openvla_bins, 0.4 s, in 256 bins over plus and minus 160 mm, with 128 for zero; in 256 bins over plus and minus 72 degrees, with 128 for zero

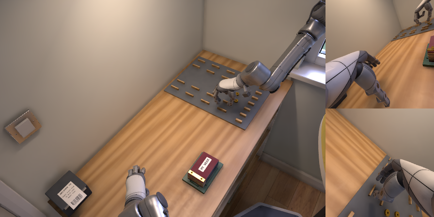R 283 -30 1166, 9 66 75, -86 -33 39, 31, tips 15 27 134, 25 74 135, 7 74 135, -11 43 72. L -66 291 940, 14 37 92, 27 88 -39, 104, tips 9 10 133, 25 -112 135, 6 -113 135, -11 -113 131. Base. Camera 956, -9 -66 -75

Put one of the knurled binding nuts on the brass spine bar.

176 103 153 127 126 125 78 128 128 128 128 128 128 128 128 128 128 128 128 128 128 128 128 128 128 255 128 128 128 128 128 128 128 128 128 128 128 128 128 128 128
